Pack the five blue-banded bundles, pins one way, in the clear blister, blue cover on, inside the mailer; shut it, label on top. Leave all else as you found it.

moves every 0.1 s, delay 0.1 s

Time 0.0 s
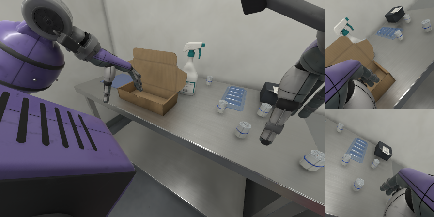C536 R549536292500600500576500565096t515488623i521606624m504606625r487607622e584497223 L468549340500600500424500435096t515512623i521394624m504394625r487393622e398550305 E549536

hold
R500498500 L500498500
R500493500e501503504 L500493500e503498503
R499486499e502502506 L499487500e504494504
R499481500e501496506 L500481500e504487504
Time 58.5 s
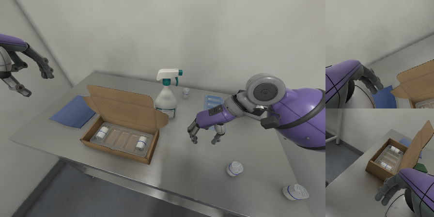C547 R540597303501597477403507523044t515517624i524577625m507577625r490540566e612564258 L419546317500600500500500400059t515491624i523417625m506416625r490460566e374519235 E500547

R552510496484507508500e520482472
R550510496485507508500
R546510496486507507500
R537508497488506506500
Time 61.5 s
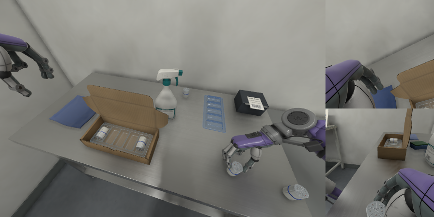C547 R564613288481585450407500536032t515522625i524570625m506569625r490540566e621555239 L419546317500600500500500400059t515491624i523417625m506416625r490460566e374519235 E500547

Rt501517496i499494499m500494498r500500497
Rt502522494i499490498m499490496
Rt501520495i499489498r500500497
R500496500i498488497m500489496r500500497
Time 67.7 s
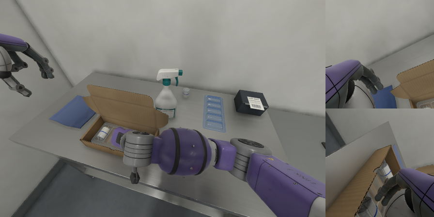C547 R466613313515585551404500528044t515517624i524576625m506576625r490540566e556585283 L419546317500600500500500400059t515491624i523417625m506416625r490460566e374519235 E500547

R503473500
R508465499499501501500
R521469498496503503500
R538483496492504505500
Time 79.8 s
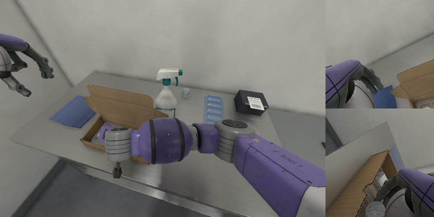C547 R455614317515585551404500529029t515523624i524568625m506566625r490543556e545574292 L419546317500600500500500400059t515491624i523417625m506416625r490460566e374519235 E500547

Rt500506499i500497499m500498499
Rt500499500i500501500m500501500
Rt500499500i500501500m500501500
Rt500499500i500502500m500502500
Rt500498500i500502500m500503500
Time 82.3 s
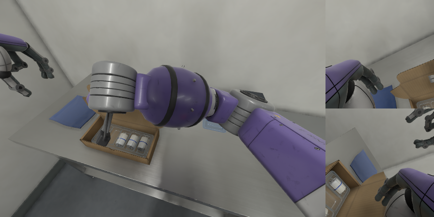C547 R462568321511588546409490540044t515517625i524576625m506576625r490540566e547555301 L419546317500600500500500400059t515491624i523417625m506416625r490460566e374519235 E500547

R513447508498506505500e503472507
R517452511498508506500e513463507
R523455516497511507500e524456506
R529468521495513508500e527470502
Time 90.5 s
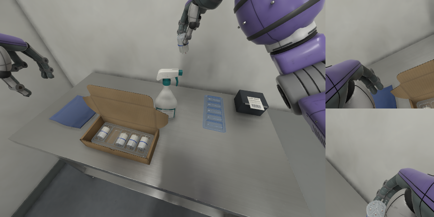C547 R513536363480598502481494598029t515524624i524568625m507568625r490543555e571538301 L419546317500600500500500400059t515491624i523417625m506416625r490460566e374519235 E500547

R457500472505485490500
R457500472505486490500
R457500471505486489500
R458500471505485489500e480484504
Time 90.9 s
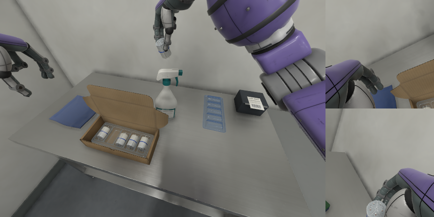C547 R495536352494600507460492591029t515524624i524568625m507568625r490543555e561535303 L419546317500600500500500400059t515491624i523417625m506416625r490460566e374518235 E500547

R458500471505485489500e483472503
R459500471505485489500e484464501
R458500471505485489500e480465499
R458499471505486490500e471476499
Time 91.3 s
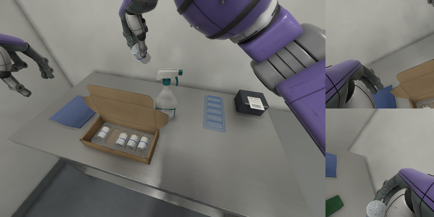C547 R478536339509598515440494580029t515524624i524568625m507568625r490543555e553522304 L419546317500600500500500400059t515491624i523417625m506416625r490460566e374518235 E500547

R458501471505486490500e466483498
R458503471505485489500e463487497
R458500471506485490500e466475492 Le500501500
R460514472505485490500e471473490
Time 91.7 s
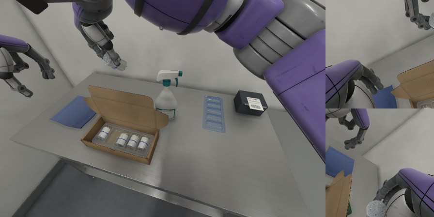C547 R460537328520595525424499565029t515524624i524568625m507568625r490543555e538515302 L419547317500600500500500400059t515491624i523417625m506416625r490460566e374519235 E500547

R465520477506486492500e477470488
R476537485505488494500e486483492
R485548492504490497500e494504500
R493554498503492499500
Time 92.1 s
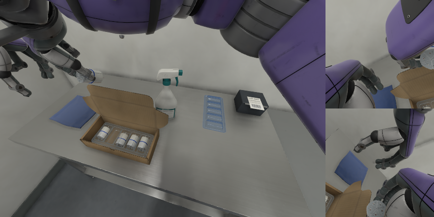C547 R448548320526589538413504549029t515524624i524568625m507568625r490543555e531507299 L419546317500600500500500400059t515491624i523417625m506416625r490460566e374518235 E500547

R496556500502493500500
R497555501502494501500e503538509
R497555500503494501500e503549508 L500500500
R497554500503494501500t504521494i498487496m499492497e503560505
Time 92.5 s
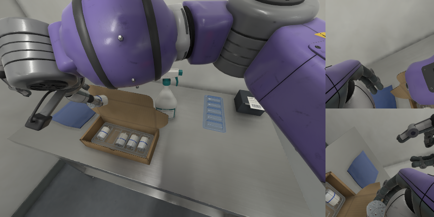C547 R446570320522588543409503541029t515524624i524568625m507568625r490543555e532523303 L419546317500600500500500400059t515491624i523417625m506416625r490460566e374518235 E500547

R497555500503493500500e504566500
R498554501502494500500e505567495
R497546501503495500500e505560490
R498537500502496500500e504548489
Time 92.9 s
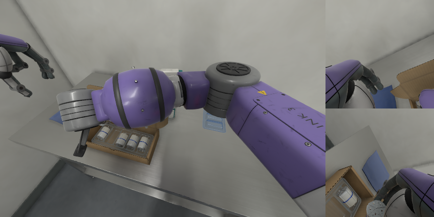C547 R444593320518586548405501533029t517524624i524569625m506568625r490543555e533551301 L419546317500600500500500400059t515491624i523417625m506416625r490460566e374518235 E500547

R499527500502497500500e503534490
R500513501t501521495e502517494
hold
R500500500
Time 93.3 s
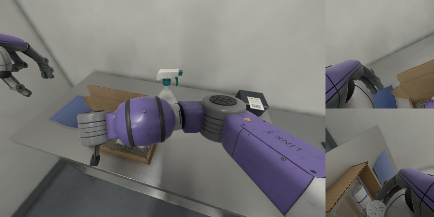C547 R444603321516585551404500529029t516524624i524568625m506568625r490543555e534560298 L419546317500600500500500400059t515491624i523417625m506416625r490460566e374518235 E500547

hold
hold
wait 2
R499499500
hold
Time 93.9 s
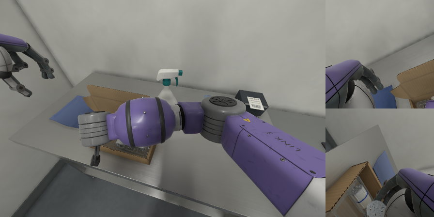C547 R443603321516585551404500529029t516524624i524568625m506568625r490543555e534560298 L419546317500600500500500400059t515491624i523417625m506416625r490460566e374518235 E500547

hold
hold
R500511500
R500521500e501518493
R500525500e501525490
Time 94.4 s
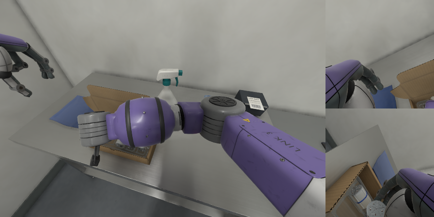C547 R443606321516585551404500529029t516524624i524568625m506568625r490543555e534563297 L419546317500600500500500400059t515491624i523417625m506416625r490460566e374519235 E500547

R500523500e501520491
R500516500
R500510500
R500506500
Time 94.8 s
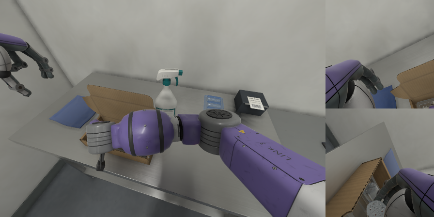C547 R443614321516585551404500529029t516524624i524568625m506568625r490543555e534568294 L419546317500600500500500400059t515491624i523417625m506416625r490460566e374518235 E500547

hold
hold
Rt501516496i499490498m500495499
R501499499t500506499i500497499m500498499
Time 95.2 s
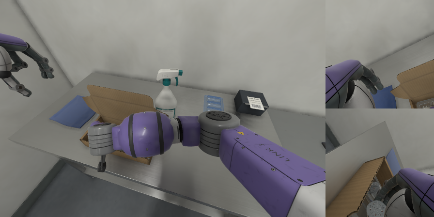C547 R443615321516585551404500529030t515523624i524568625m506568625r490543555e534569294 L419546317500600500500500400059t515491624i523417625m506416625r490460566e374518235 E500547

Rt500499500i500501500m500501500
R501499500t500499500i500501500m500501500
Rt500498500i500502500m500502500
R501498500t500498500i500502500m500502500
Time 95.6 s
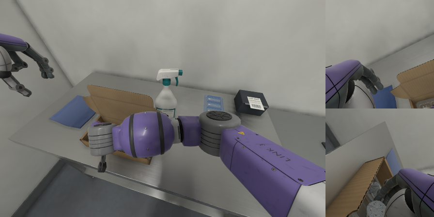C547 R444614320516585551404500529034t515521625i524571625m506569625r490543555e534569294 L419546317500600500500500400059t515491624i523417625m506416625r490460566e374518235 E500547

R500489500t500495500i500505500m500506500r500499502
R500478500r500499505
R501466500t500497500m500504500r500498507
R504458500501502501500i499502500m500502500r500498506
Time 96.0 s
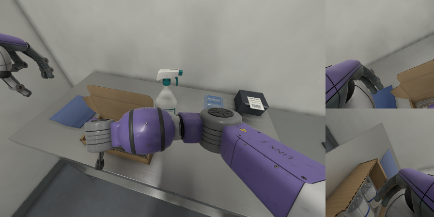C547 R444606320516585551404500529043t515517625i524575625m506575625r490541560e534565296 L419546317500600500500500400059t515491624i523417625m506416625r490460566e374518235 E500547

R510452499504507501500r500499505e501479509
R515449498507511502500t500501500e501470512
R518448498509512502500r500500502e501465512
R520449499509513502500e500460511
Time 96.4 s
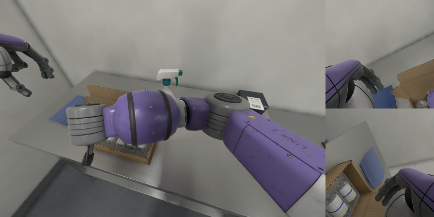C547 R450585320520580556409494541044t515517625i523576625m506576625r490540565e535554301 L419546317500600500500500400059t515491624i523417625m506416625r490460566e374518235 E500547

R521450499508514502500r500500501e500451511
R522451499509514503500e501442509
R524456501508515504500e502441504
R527462505507517506500e507452501
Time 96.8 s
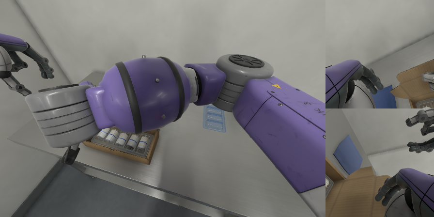C547 R459564320527574561419483557044t515518625i523576625m506576625r490540566e537532304 L419546317500600500500500400059t515491624i523417625m506416625r490460566e374518235 E500547

R530475509506517508500e513477501
R531486511505516509500e515494501
R532492513504516510500e518498501
R531495513504516510500e519488500
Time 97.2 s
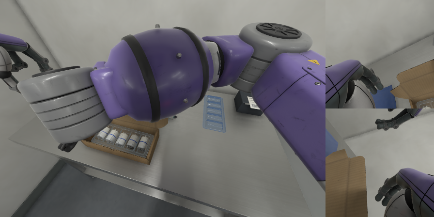C547 R473556324532574559438469572044t515518625i523576625m506576625r490540566e543526304 L419546317500600500500500400059t515491624i523417625m506416625r490460566e374518235 E500547

R532497514504515510500e519482498
R531497514503515511500e520479497
R532497514503516511500e519478496
R532496513503516511500e518480496
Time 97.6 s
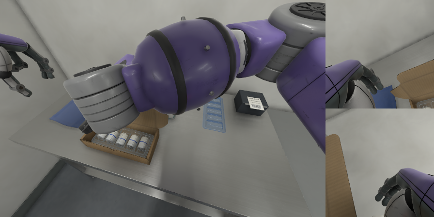C547 R486556330533576556462457582044t515518625i523576625m506576625r490540566e552518304 L419547317500600500500500400059t515491624i523417625m506416625r490460566e374519235 E500547

R532496513503515511500e518482494
R532497513503515511500e517481493
R532496514503516510500e515478492
R532496514503516510500e515481492
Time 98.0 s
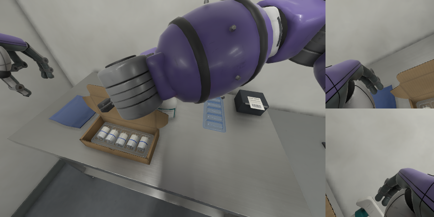C547 R500554335532579552488449585044t515518625i523576625m506576625r490540566e559509301 L419546317500600500500500400059t515491624i523417625m506416625r490460566e374518235 E500547

R532497514504516511500e514481491
R532497513504515511500e515481490
R532496513503515511500e514481489
R532496513503515511500e513483489
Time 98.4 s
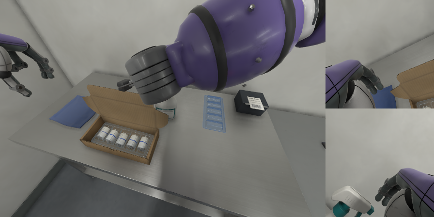C547 R513553341530582549516445582044t515518625i523576625m506576625r490540566e566501296 L419546317500600500500500400059t515491624i523417625m506416625r490460566e374518235 E500547

R532496514503516511500e515492492
R532496514503515511500
R533497514504516511500
R533497513504516511500e517501494
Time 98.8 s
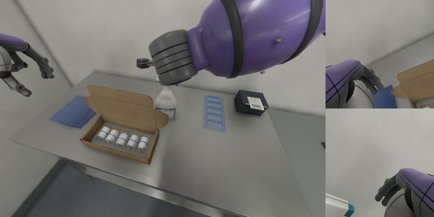C547 R527551347527584547543446573044t515518625i523576625m506576625r490540566e574501294 L419546317500600500500500400059t515491624i523417625m506416625r490460566e374518235 E500547

R533497513503515510500e515494491
R532496513503515511500e515497492
R532497513504515511500e516504494
R532497513504515511500e516507495
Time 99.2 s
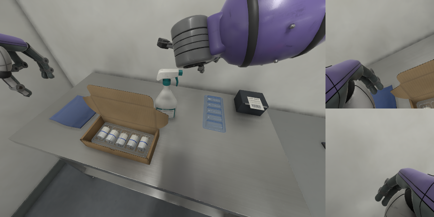C547 R540550352524586545566452558044t515518625i523576625m506576625r490540566e580501291 L419546317500600500500500400059t515491624i523417625m506416625r490460566e374518235 E500547

R533497513503516510500e515507495
R533496513503516511500e514507495
R533497513504515511500e513507495
R532497514504515511500e513507495
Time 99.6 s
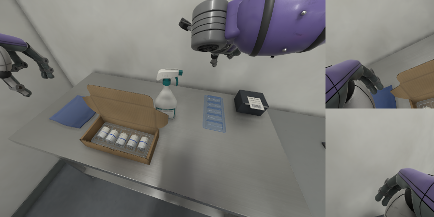C547 R554549358520587544584461539044t515518625i523576625m506576625r490540566e587503288 L419546317500600500500500400059t515491624i523417625m506416625r490460566e374518235 E500547

R532497514504515511500e510506496
R532498513503515511500
R531500512503516510500
R529506511502516510500
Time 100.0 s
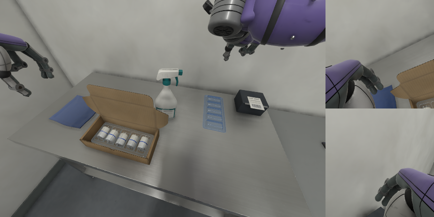C547 R568548363516588544595475516044t515518625i523576625m506576625r490540566e590506287 L419546317500600500500500400059t515491624i523417625m506416625r490460566e374518235 E500547

R522520509500515509500
R516535506498515508500e495515509
R505548502495513506500
R497552500493511504500
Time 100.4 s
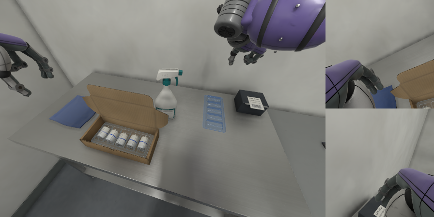C547 R574561366514591538599487496044t515518625i523576625m506576625r490540566e589513290 L419546317500600500500500400059t515491624i523417625m506416625r490460566e374518235 E500547

R494554498493509504500
R494554497493508503500e485525513
R494554497493508503500e482525513
R493553497493509503500e480527512
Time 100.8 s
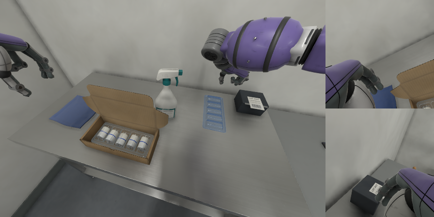C547 R572584364514595527598490485044t515518625i523576625m506576625r490540566e582524296 L419546317500600500500500400059t515491624i523417625m506416625r490460566e374518235 E500547

R494552497493508503500
R495546498494507503500
R497527499497504502500
hold
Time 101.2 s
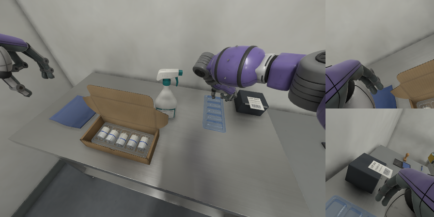C547 R570603363512598517597493475044t515518625i523576625m506576625r490540566e575535300 L419546317500600500500500400059t515491624i523417625m506416625r490460566e374518235 E500547

R500499500500500500500
R500499500
hold
R500502500
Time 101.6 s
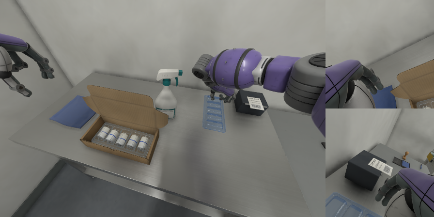C547 R570603363512598517597493475044t515518625i523576625m506576625r490540566e575535300 L419546317500600500500500400059t515491624i523417625m506416625r490460566e374518235 E500547

R499509499499501501500
R498516499498503501500
R498513500
hold
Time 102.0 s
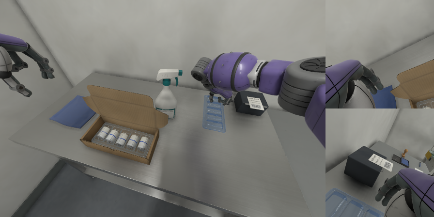C547 R569607363511598515596493473044t515518625i523576625m506576625r490540566e572539300 L419546317500600500500500400059t515491624i523417625m506416625r490460566e374518235 E500547

hold
R500500499
Rt500497500i500502500m500503500
Rt500492500i500508500m500508500
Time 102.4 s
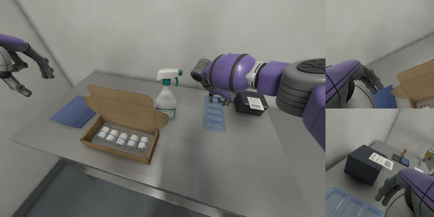C547 R569608363511598515596493473045t515517625i523577625m506577625r490540566e573539300 L419546317500600500500500400059t515491624i523417625m506416625r490460566e374518235 E500547

Rt500486500i500513500m500513500
Rt500483500i500516500m500516500
Rt500482500i500517500m500517500
Rt500486499i500511500m500514500
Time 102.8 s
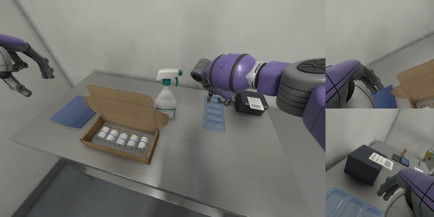C547 R569608363511598515596493473082t515498625i523596626m506595625r490540566e573539300 L419546317500600500500500400059t515491624i523417625m506416625r490460566e374518235 E500547

Ri500506500
Ri500503499
hold
hold
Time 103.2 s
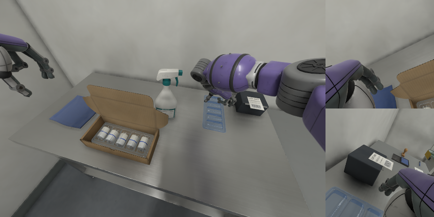C547 R569608363511598515596493473096t515490624i523600626m506603625r490540566e573539300 L419546317500600500500500400059t515491624i523417625m506416625r490460566e374518235 E500547

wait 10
R500501500
R499508498
R499516496
R499521497
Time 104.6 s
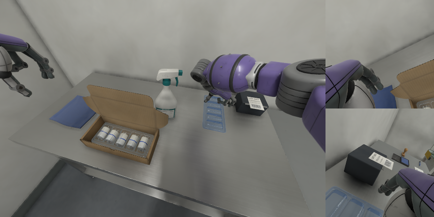C547 R569610362511598515596493473096t515490624i523599626m506603625r490540566e572540300 L419546317500600500500500400059t515491624i523417625m506416625r490460566e374518235 E500547

R500522499e493510501
R500520500
R500514500
hold
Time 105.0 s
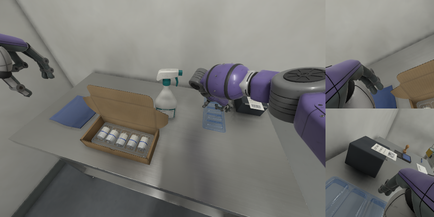C547 R569619362511598515596493473096t515490624i523599626m506603625r490540566e570545300 L419546317500600500500500400059t515491624i523417625m506416625r490460566e374518235 E500547

R500502500
hold
hold
Rt500506501i501500499m500495500
Ri501500499
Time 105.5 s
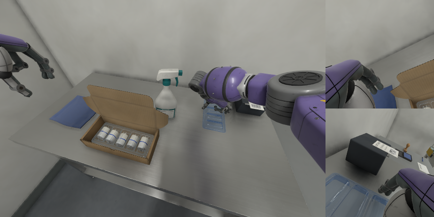C547 R569620362511598515596493473095t515491624i523599626m506603625r490540566e570545300 L419546317500600500500500400059t515491624i523417625m506416625r490460566e374518235 E500547

Rt500505500i500501499m500495500
Rt500503499i500503498m500495500
Rt500504500i500504498m500495500
Rt500499500i500509498m500495500
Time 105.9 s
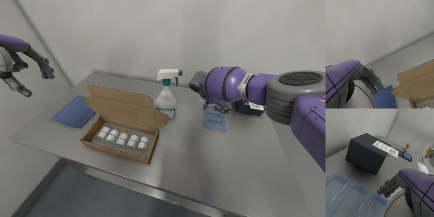C547 R569620362511598515596493473083t515497624i523595627m506596625r490540566e570545300 L419546317500600500500500400059t515491624i523417625m506416625r490460566e374518235 E500547

Rt500499500m500495500
Rt500506500i500506498m500499500
Rt500513501i501500500m500499500r500500498
Rt500516501i500497501m500496500r500500497
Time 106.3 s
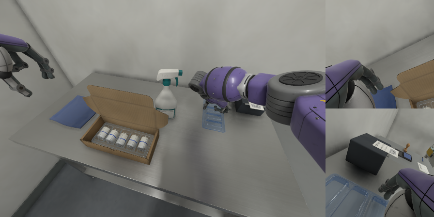C547 R569620362511598515596493473084t515498624i523600626m506594625r490540566e570545300 L419546317500600500500500400059t515491624i523417625m506416625r490460566e374518235 E500547

R500495500t500512501m500493500
R500487500i500499500m500490500r500500497
R500476500i500498501m500489500r500500497
R500466500t499508500i500499500
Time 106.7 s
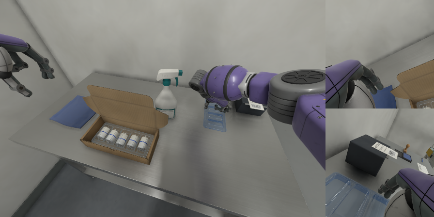C547 R569616362512598515596493473078t516503625i523597627m506595625r490540562e572542300 L419546317500600500500500400059t515491624i523417625m506416625r490460566e374518235 E500547

R500457500t499509500r500500497e509473500
R500450500
R500446500
R500448500t500511500r500501498
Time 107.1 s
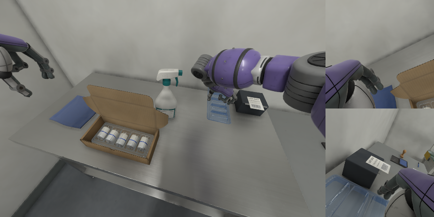C547 R569597362511598516596493473076t515503625i523594628m506593625r490540559e576531299 L419546317500600500500500400059t515491624i523417625m506416625r490460566e374518235 E500547

R500458500
R500469501
R500480501i500502499m500492499r500501499
hold
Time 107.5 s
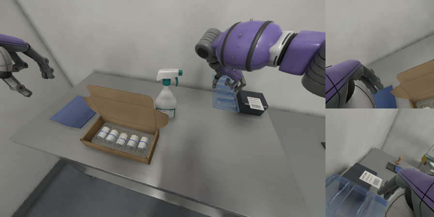C547 R569581362511598515596493473074t515504625i523594628m506592625r490541557e577524299 L419546317500600500500500400059t515491624i523417625m506416625r490460566e374518235 E500547

R500499499
Ri501502499m501492500r500501499
R500500500
B499501499
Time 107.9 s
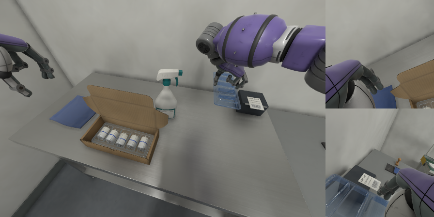C547 R568580362511598515596493473073t515504625i523593628m506591625r490543556e577524299 L419546317500600500500500400059t515491624i523417625m506416625r490460566e374518235 E500547

B497505497
B495510493
B492516489
B489521485
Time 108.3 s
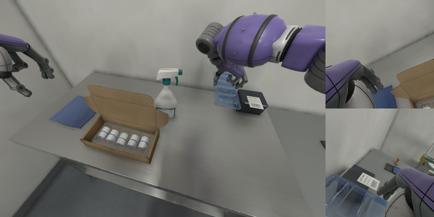C547 R568580362511598515596493473072t515504625i524593628m507591625r490543556e576524298 L419546317500600500500500400059t515491624i523417625m506416625r490460566e373518235 E500547

B486525482
B484530480
B482533477
B482535476
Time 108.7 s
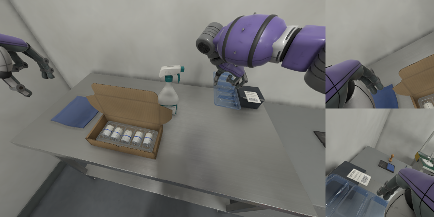C547 R568580362511598515596493473072t515505625i524593628m507591625r490543556e576524297 L419546317500600500500500400059t515491624i523417625m506416625r490460566e372518235 E500547

B481537474
B480538474
Rt500510500m499493499 B480539473
B480538474
